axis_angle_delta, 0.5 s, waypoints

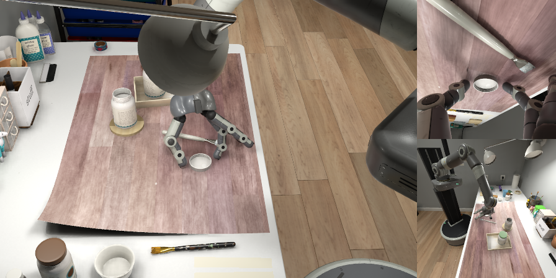R 558 177 763, -40 23 -89, -49 -87 0, 70, tips 0 -48 176, 30 124 157, 0 45 178, -30 125 157. Camera -70 826 1607, 51 -55 -66, -73 -68 0

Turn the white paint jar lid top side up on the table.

position: 0.0 0.0 -0.1; rotation: 0.54 -0.83 0.11 0.1; gripper: 3.8; thumb: 0.0 1.3 -0.1; index: 0.0 -0.7 0.6; middle: 0.0 -1.5 -0.1; ring: 0.0 -0.6 0.5
